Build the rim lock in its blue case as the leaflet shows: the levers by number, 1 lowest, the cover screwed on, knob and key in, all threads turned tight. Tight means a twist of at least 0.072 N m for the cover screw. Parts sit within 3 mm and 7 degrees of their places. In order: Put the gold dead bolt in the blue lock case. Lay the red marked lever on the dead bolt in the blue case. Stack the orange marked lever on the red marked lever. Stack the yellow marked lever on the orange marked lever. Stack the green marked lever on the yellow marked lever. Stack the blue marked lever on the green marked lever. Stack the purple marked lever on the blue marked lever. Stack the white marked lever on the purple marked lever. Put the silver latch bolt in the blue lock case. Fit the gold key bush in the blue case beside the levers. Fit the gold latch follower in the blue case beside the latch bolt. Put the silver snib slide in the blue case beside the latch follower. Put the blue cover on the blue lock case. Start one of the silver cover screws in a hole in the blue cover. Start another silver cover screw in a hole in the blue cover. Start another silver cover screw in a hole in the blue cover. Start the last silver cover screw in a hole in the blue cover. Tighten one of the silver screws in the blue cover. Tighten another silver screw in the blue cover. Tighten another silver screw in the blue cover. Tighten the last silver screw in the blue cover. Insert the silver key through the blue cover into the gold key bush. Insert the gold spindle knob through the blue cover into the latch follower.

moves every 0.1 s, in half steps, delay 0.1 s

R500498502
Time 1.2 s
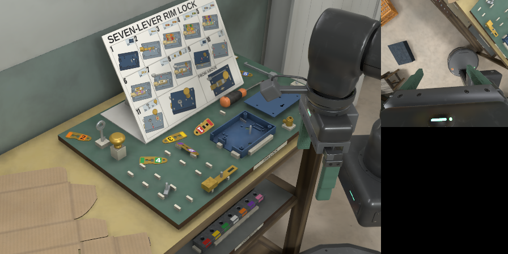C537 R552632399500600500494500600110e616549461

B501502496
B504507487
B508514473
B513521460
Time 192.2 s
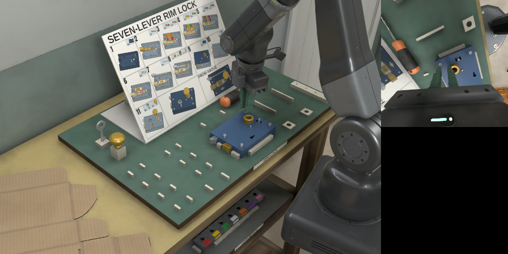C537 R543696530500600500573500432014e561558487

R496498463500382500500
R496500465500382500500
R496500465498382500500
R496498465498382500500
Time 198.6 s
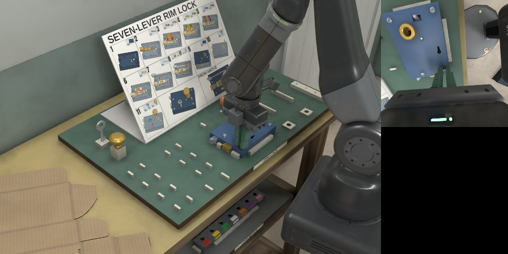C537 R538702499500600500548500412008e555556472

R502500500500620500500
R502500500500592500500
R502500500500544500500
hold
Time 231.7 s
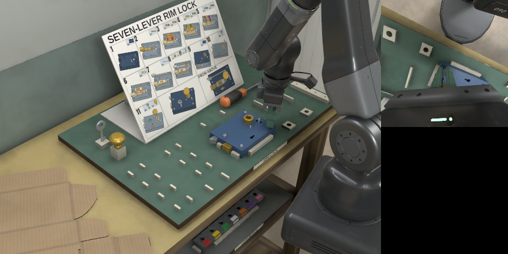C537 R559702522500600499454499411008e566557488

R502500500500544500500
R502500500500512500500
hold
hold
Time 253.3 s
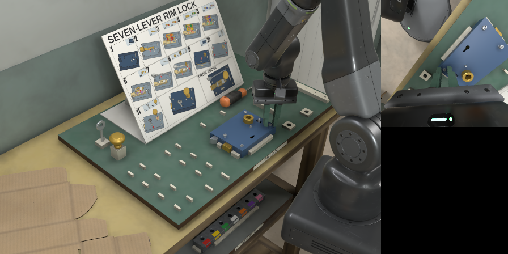C537 R559702522500600499403500477014e565557488

R500498498502476500500
hold
R502500500
R500500500500502500486
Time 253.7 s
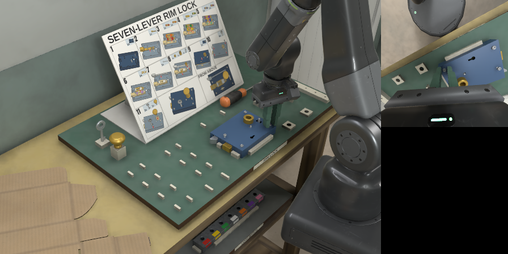C537 R559702522500600500409500458014e565557488

hold
hold
hold
hold
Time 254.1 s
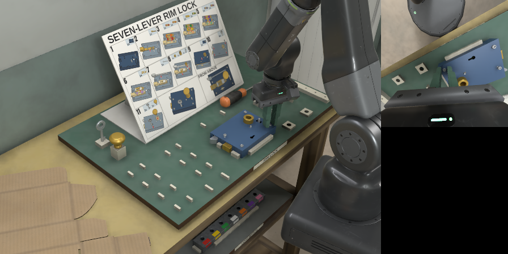C537 R559702522500600500409500459008e565557488

hold
R502500498500508500500
R502500498500550500500
R502500498500594500500
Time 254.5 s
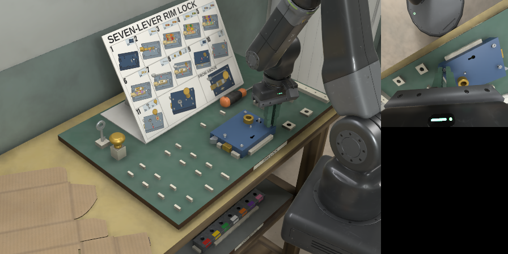C537 R559702522500600500403500474007e565557488

R500500498500614500500
R500500498500618500500
R500500498498618500500
R500500498498620500500
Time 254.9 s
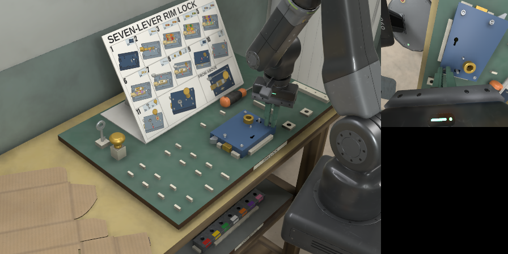C537 R559702522499600499425500566007e565557488

R500500498500620498500
R500500498500618498500
R500500500500618500500
R500500500500620500500
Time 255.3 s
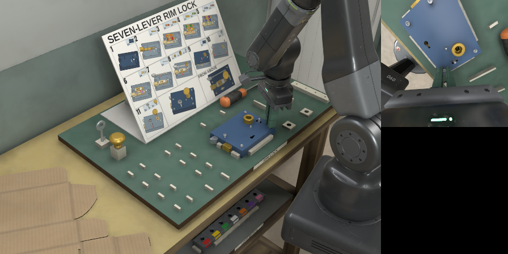C537 R559702522500600500504500600007e565557488

R500500500500620500500
R500500500500620500500
R500500500500620500500
R500498500500618500500
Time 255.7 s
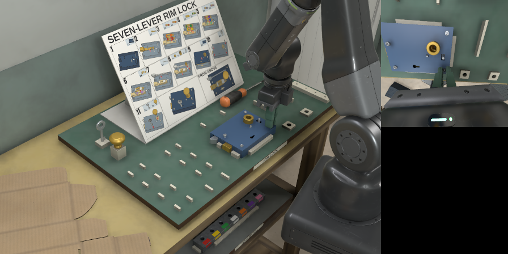C537 R559702522500600500581501559007e565557488

R500498500500618500500
R500500500500620500500
R500498500500620500500
R500498500500618500500
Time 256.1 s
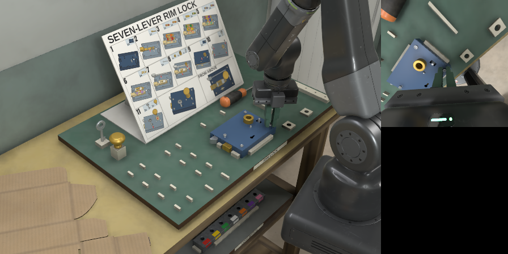C537 R559702522499600500596500473007e565557488

R500498500500618498500
R502500500500620498500
R502498500500620500500
R502498500500620500500
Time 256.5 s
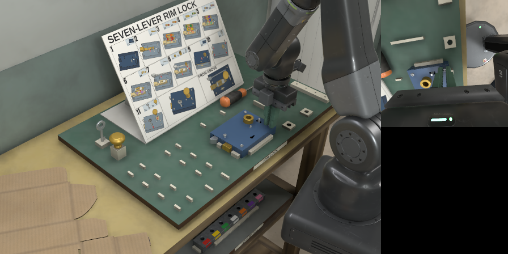C537 R559702522500600499549500413007e565557488

R502498500500618498500
R502498500502618498500
R502498500502620498500
R500500500500612500500
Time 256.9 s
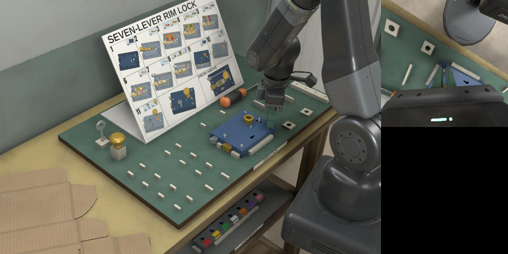C537 R559702522500600500454500411008e565557488

R500500500500570500500
R500500500500526500500
hold
hold
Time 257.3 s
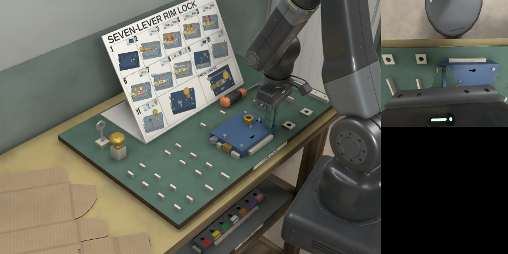C537 R559702522500600499436499423007e565557489

R502500500502500500510
R502500500502500500507
hold
hold
hold
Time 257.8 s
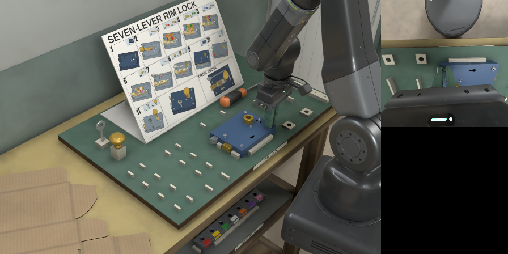C537 R559702522500600500436500423013e565557488

hold
R500498498500490500500
R500492498500450500500
R498486498500408500500
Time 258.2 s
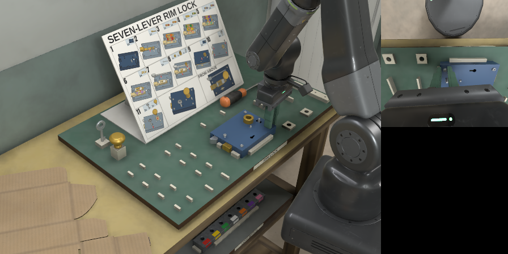C537 R559702522500600500449500414014e566557488

R496480496500386500500
R492476495500382500500
R485480492500382500500
R477486489500382500500
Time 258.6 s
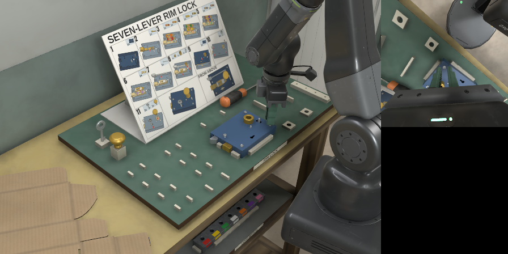C537 R557697521500600500533500406014e568555483

R471494487498382500500
R471498487498382502500
R471500487500382502500
R471498487500382502500
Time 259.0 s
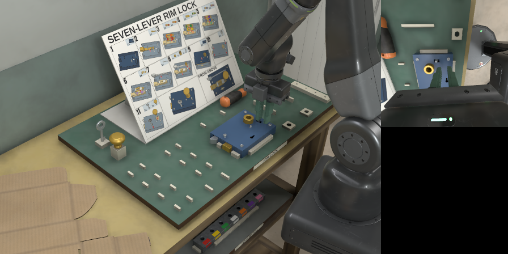C537 R552696519500600500590500456014e566555481

R470498485500382500500
R469500487500382500500
R471500487500382500500
R471500487500382502500
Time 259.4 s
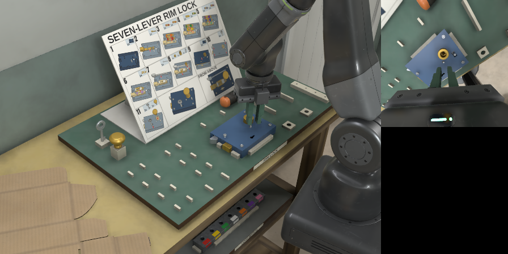C537 R545696517500600500591500542014e563555479

R471498487500382502500
R471498487500384500500
R471500487500382500500
R471500487500382502500
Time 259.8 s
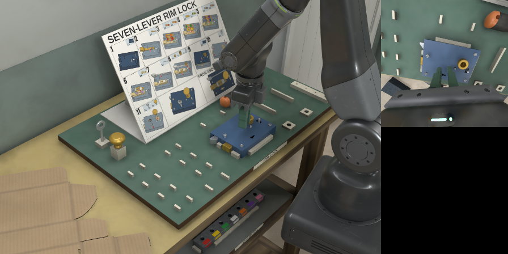C537 R538696514500600500514500599014e560556477

R471500487500382502500
R471500487500382500500
R471500487500382500500
R473504487500382500500
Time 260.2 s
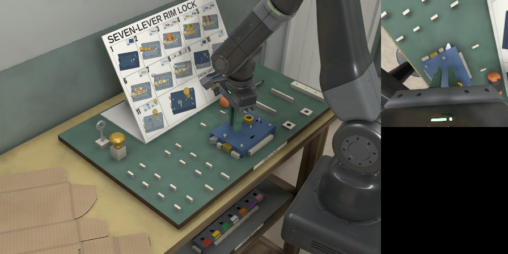C537 R531697511500600499432501573014e557556475

R479510490500382502500
R483512492500382502500
R490514495500384502500
R496514498500382500500
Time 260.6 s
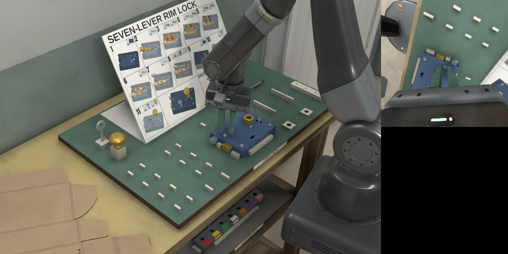C537 R527699509500600500400500494014e552558476

R500512500500382500500
R502510500500390502500
R502506498500432502500
R502502498500476500500
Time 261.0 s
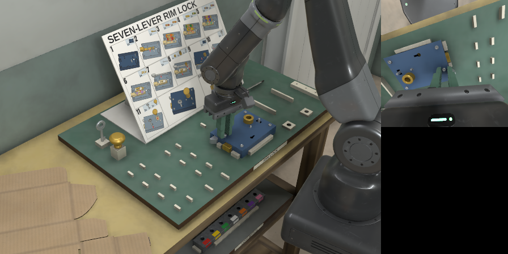C537 R527702509500600500428500430014e550559477

R502498498500496500500
hold
hold
R500500500500500500486
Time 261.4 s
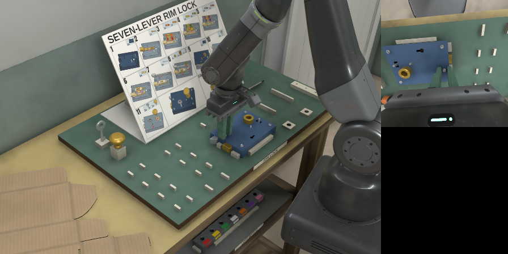C537 R527702509500600500431500427014e551559477

hold
hold
hold
hold
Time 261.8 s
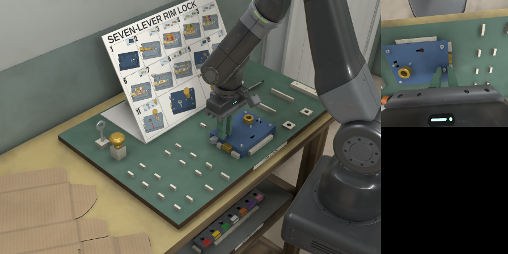C537 R527702509500600500432500427010e550559477

hold
R502498498500508500500
R502498498500550500500
R502498498500596500500
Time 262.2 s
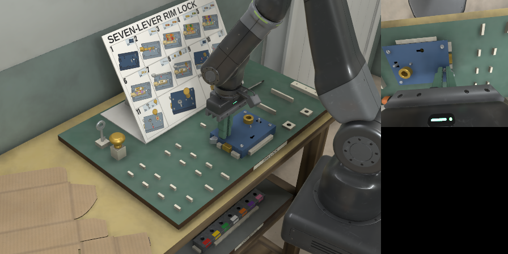C537 R527702509500600500421500439008e550559477

R502498498500616500500
R502498498500618500500
R502498498500618498500
R502498498500620498500
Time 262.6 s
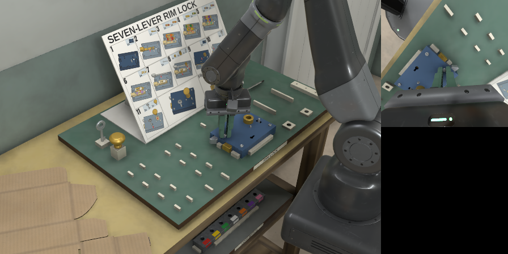C537 R528702509500600500402500522008e551559477

R500498498500620500500
R500498498500620500500
R500498498500618500500
R500498498500618500500
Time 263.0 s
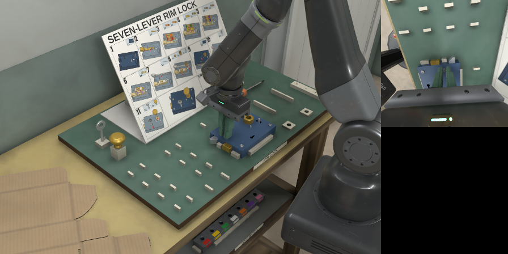C537 R528702509500600500447501585008e551559477

R500498498500620500500
R500500500500620500500
R500498500500620500500
R500498500500620500500
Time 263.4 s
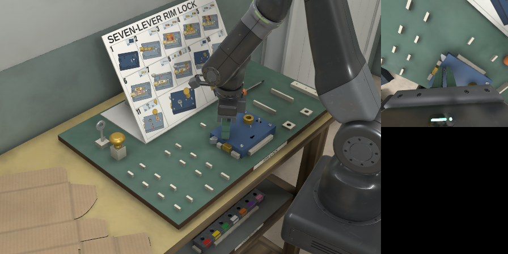C537 R528702509500600499533501595008e551559477

R500498500500618500500
R500500502500618500500
R500500502500620500500
R500500502502620500500
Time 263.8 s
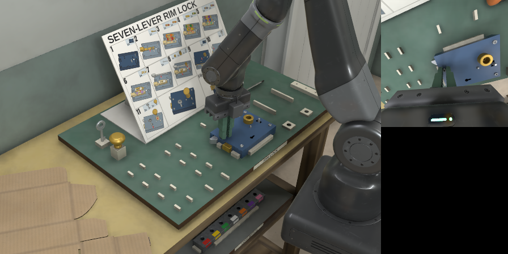C537 R528702509500600499597500523008e550559477

R502500502502620500500
R502498502500618500500
R502500502500618500500
R502500502500620498500
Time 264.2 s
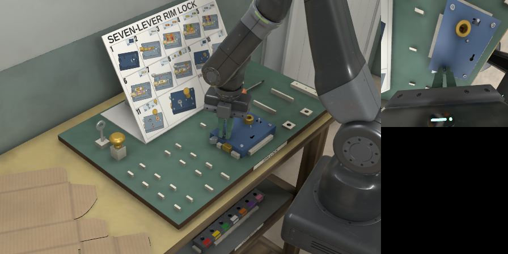C537 R527702509499600499579500438008e550559477

R504500502500620498500
R504498500502620498500
R504498500502620498500
R504500500500610500500
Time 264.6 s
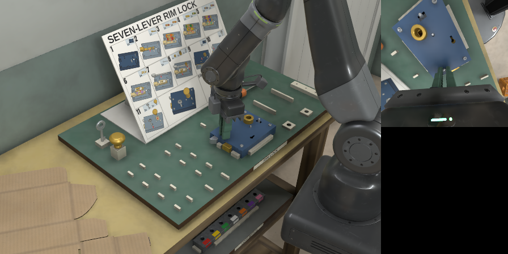C537 R527702509500600500512500401008e550559477

R504498500500570500500
hold
hold
hold
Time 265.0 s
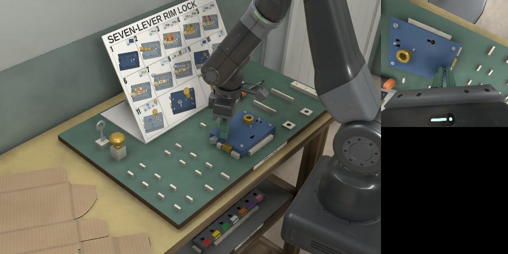C537 R527702509500600500470500405008e550559477

R504498498500500500510
R504498498500500500506
hold
hold
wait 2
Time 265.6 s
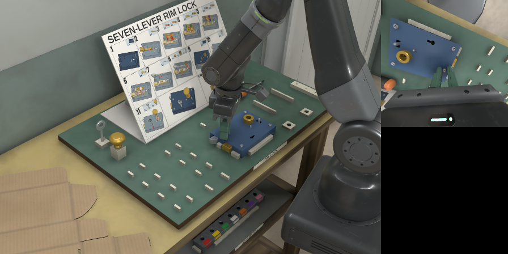C537 R528702509500600500469500405014e551559477

R502500500500472500500
R502500500500426500500
R500500498500392500500
R500500498500382500500
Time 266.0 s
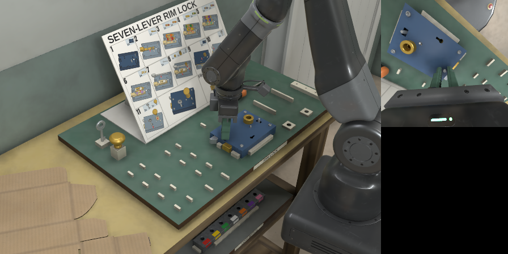C537 R528702509500600500528500404014e550559477

R500500500500380500500
R502498500500380500500
R502498498500382502500
R502498498500382502500
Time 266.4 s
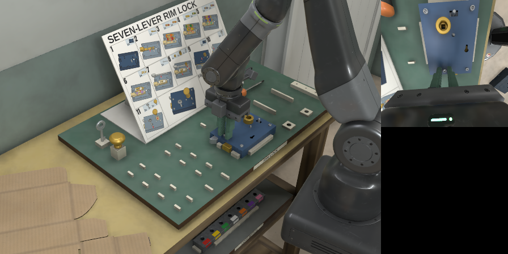C537 R528702509500600500587500451014e550559477

R502500500500382500500
R500500500500380500500
R500500498500380500500
R502498498500382500500
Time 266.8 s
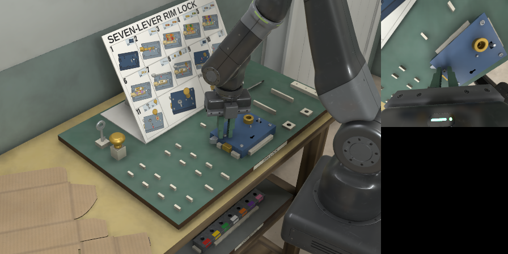C537 R528702509500600500588500548014e550559477

R502498498500382500500
R500498500500380500500
R500500500500380500500
R502500500500382500500
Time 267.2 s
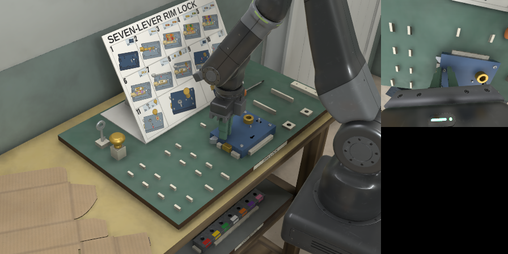C537 R528702509500600499518500598014e550560477

R502498498500382500500
R502498498500380502500
R500500498500380502500
R500500500500382500500
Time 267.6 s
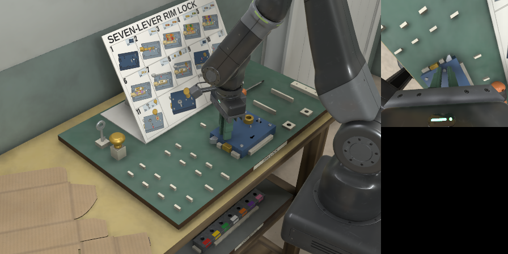C537 R528702509500600499434500575014e550559477

R502498500500382500500
R502498500500380500500
R502500498500406500486
R500500498500456500500
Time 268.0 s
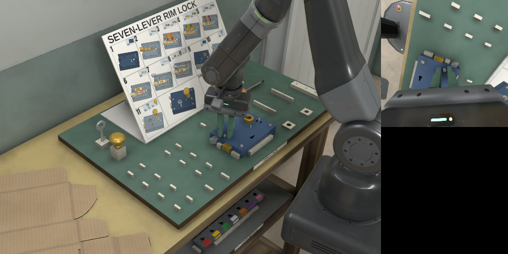C537 R528702509501600499401501511012e550560477

hold
hold
R502498500502526502500
R502498500502574500500
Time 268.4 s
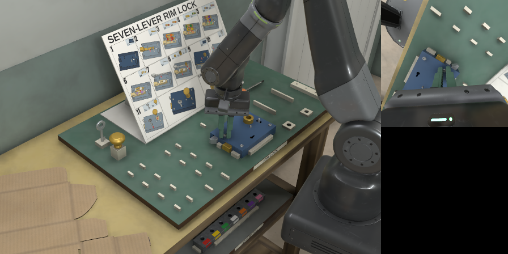C537 R528702509500600500403500525008e550560477

R502498500500608500500
R502498500500618500500
R502498500500618500500
R502498500500620500500
